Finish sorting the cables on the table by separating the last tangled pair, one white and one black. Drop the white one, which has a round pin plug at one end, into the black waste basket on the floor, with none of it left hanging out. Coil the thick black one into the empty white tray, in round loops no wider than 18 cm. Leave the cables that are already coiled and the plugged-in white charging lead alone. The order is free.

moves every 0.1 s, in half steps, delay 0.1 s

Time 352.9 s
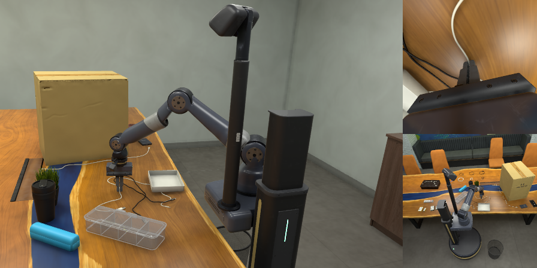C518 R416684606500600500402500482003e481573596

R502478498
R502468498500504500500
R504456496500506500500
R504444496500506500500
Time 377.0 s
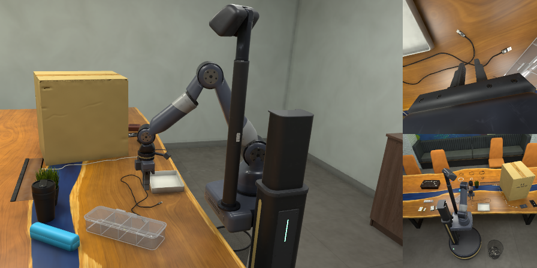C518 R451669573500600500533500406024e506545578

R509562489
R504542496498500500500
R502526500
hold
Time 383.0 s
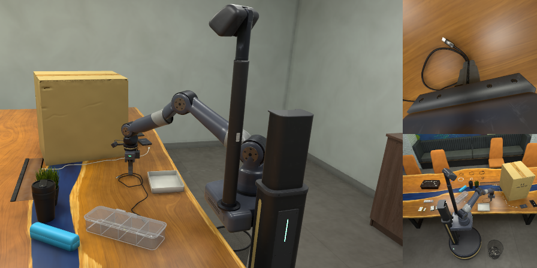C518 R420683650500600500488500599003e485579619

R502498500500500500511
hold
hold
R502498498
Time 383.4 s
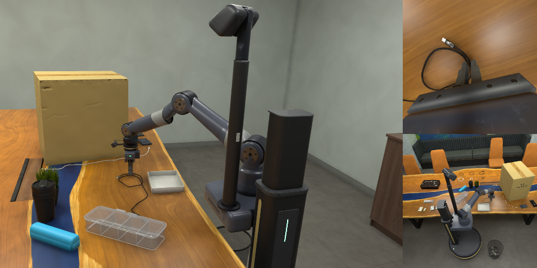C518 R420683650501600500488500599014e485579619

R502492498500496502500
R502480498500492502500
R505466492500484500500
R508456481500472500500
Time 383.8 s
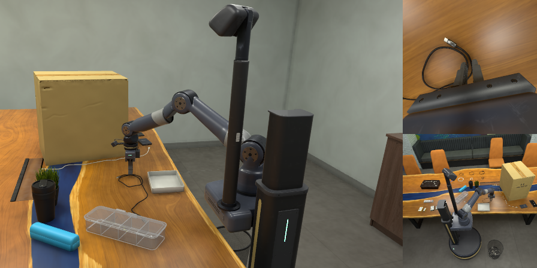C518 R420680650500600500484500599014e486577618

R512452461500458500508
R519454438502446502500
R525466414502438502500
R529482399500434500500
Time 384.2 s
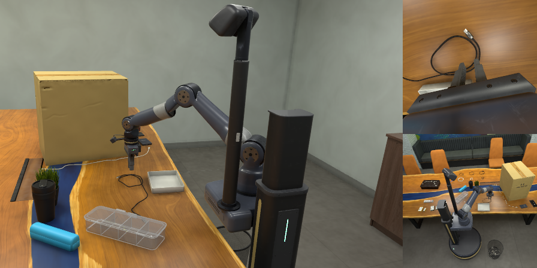C518 R423671639499600500451499587022e490565611

R532492391500430498500
R535496385500428500500
R535496383500428500500
R535496383500426500500
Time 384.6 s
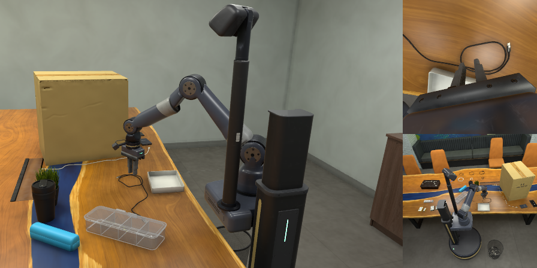C518 R429669616499600500414499551022e494556598

R535496385498426500500
R534496387498428500500
R535496385500424500500
R534494387500424500500
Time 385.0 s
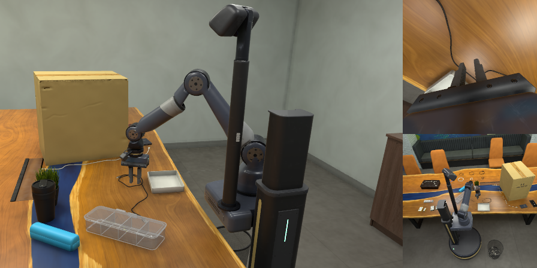C518 R435669594499600500400500505022e497552589

R532496391500426500500
R534498389500424500500
R531508401498432500500
R525520418498444500500
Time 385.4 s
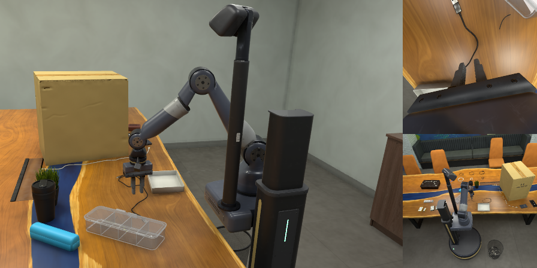C518 R443668567500600500417500444022e502548574

R518532442500458498500
R510538465500476500500
R506538483498488500500
R503528494
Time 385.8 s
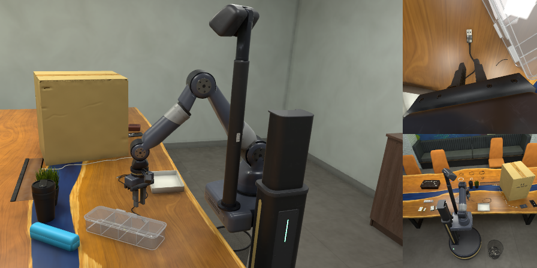C518 R446675556500600500434500425022e500551569

R502518500
hold
hold
hold
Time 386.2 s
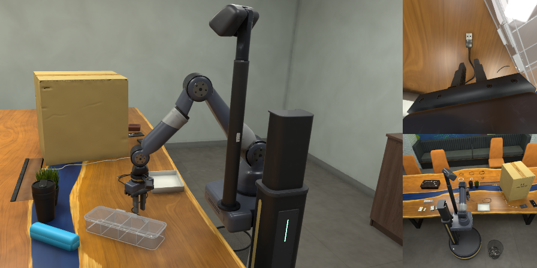C518 R447679555501600499436500424022e497553568

hold
hold
R500500504
hold
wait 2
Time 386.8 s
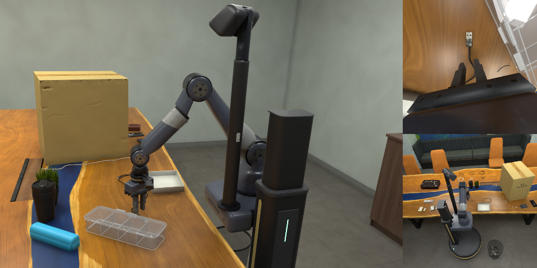C518 R446679555501600499435500424022e497554568

R502504500
R502508500
R502516502502500502500
R504522502
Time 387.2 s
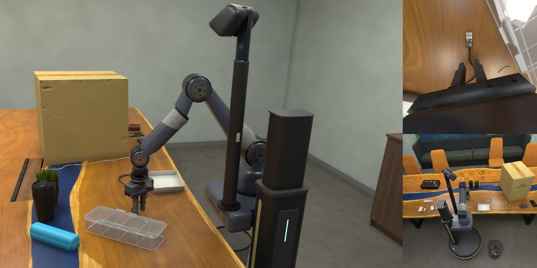C518 R446681555500600500435500424022e496555568

R504518500
R502512500
hold
hold
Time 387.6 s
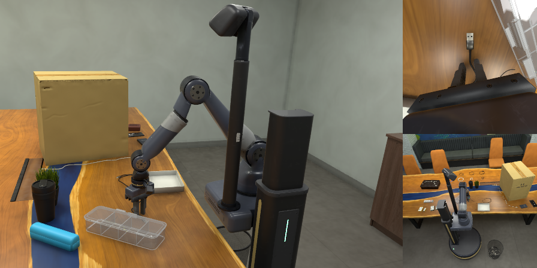C518 R447684555500600500435500424022e495556567

hold
R500498502500500500478
hold
hold
R502500500
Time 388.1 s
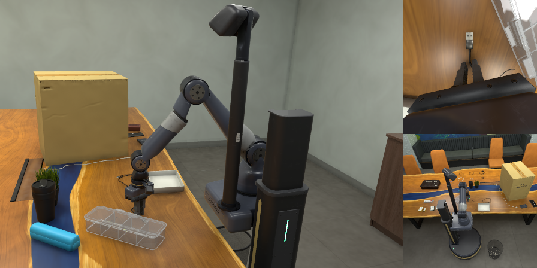C518 R446684556500600500435500424009e495556567

hold
hold
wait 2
R496490504500508500500
R485478508500518500500
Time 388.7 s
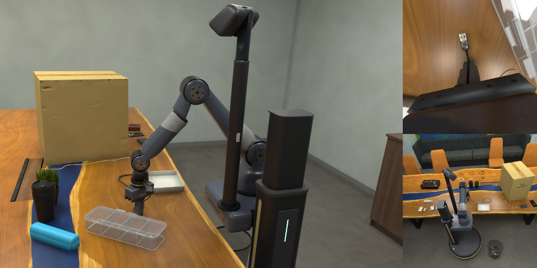C518 R446684556500600500435500424003e495556567

R470458517500532500500
R457442526498544500500
R442434534498558500500
R431430541500572500500
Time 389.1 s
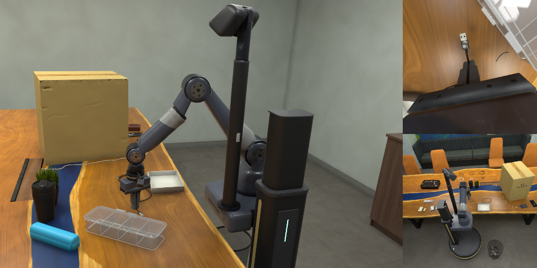C518 R439675560500600500417500445003e496554572

R430438549500580500500
R430446555500586500500
R431454561500588500500
R435460563500588500500
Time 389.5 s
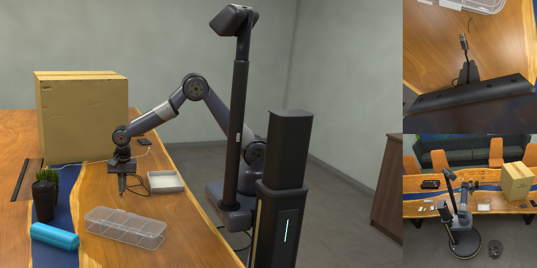C518 R425663569500600500400500494003e494555577

R440466568500590500500
R444470568500592500500
R450474569500592500500
R456476568500590500500
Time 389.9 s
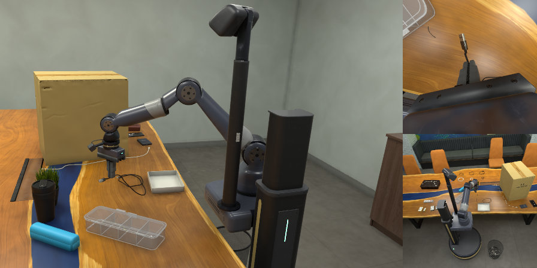C518 R410655585500600500423500564003e487563585

R462478570502590500500
R466482571502590500500
R473486567500590500500
R477488568500592500500
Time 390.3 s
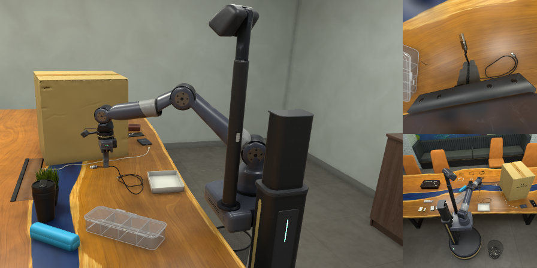C518 R402651600501600501480500598003e482570592

R483492567500590500500
R487494567500590502500
R493498566500590502500
R497502564500590500500
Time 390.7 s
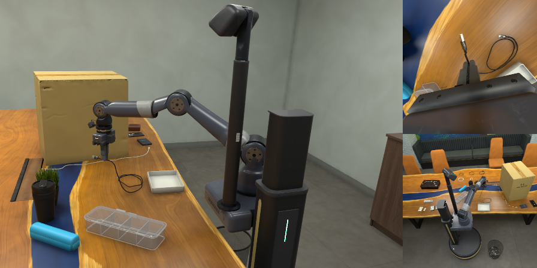C518 R398650613501600500538500592003e480576598

R501508563500590500500
R505510561500590500500
R513514562500592500500
R518518558500588500500
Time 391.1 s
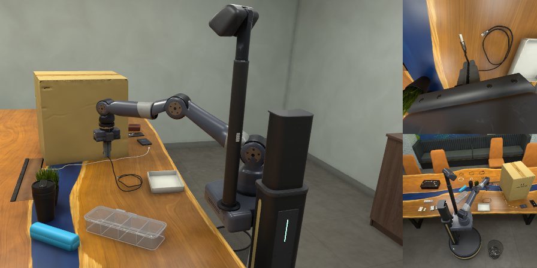C518 R398652628501600500592500540003e479582607

R524524553500588500500
R529528551500590500500
R533532546500590500500
R540538543500590500500
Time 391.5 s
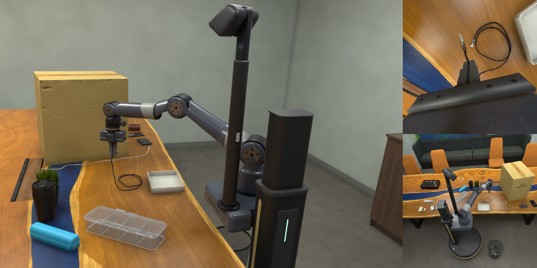C518 R403658640500600499597500475003e481581613

R542542537502590500500
R545544529500588500500
R544548521500584500500
R542550517500578500500
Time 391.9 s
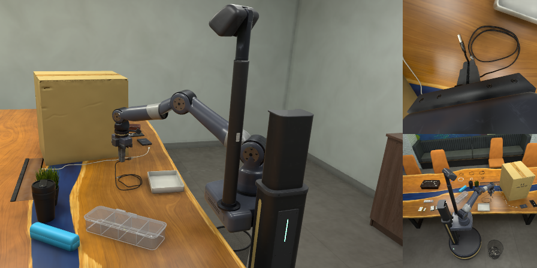C518 R411666647500600499566499425003e484578616

R539548512500566500500
R531540507500552500500
R524528503500538500500
R516518500500524500500
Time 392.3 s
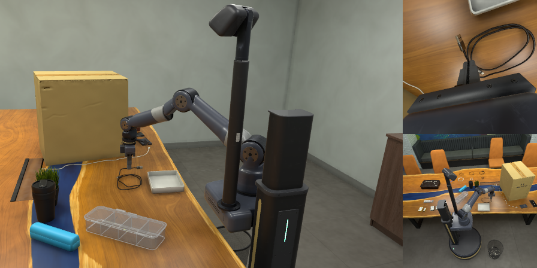C518 R419677650500600499519499402003e486576618

R508508499
hold
hold
hold
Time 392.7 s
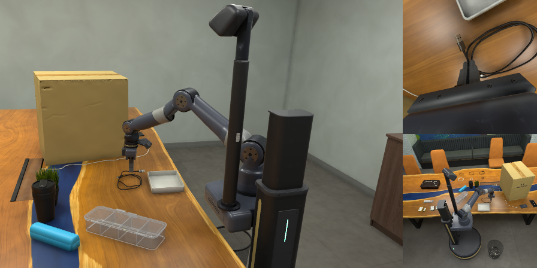C518 R420679650500600499512499401003e486576619

hold
hold
R502496498
hold
hold
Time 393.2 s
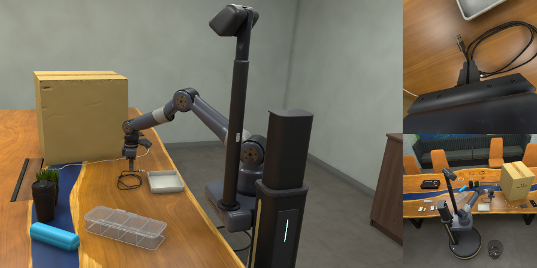C518 R420679650500600499512499401003e486576619

hold
R502500500
R502502500
R502504502
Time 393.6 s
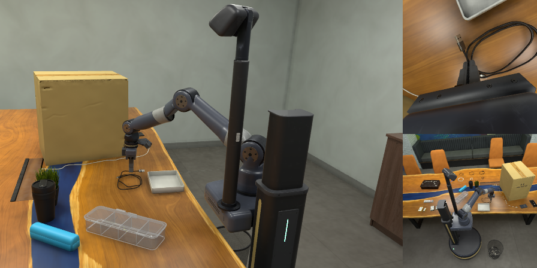C518 R420679650500600499512499401003e486576619

R502504502502500500500
R502504500502500498527
hold
hold
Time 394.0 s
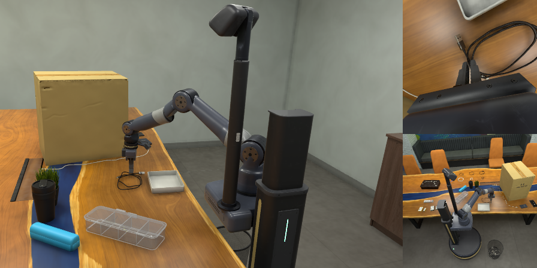C518 R420681650501600500512500401012e486577619

hold
hold
hold
R502500500
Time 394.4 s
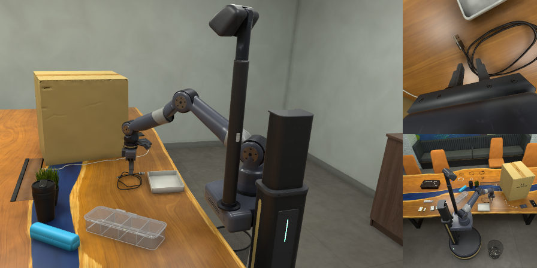C518 R420681650501600500512500401030e486577619

R502506500
R500510500
R500510500
R502508498
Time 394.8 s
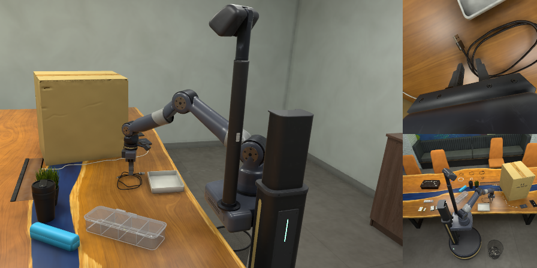C518 R420682650501600500512500401030e485578619

R502510498
R502510498
R502510500
R502510500
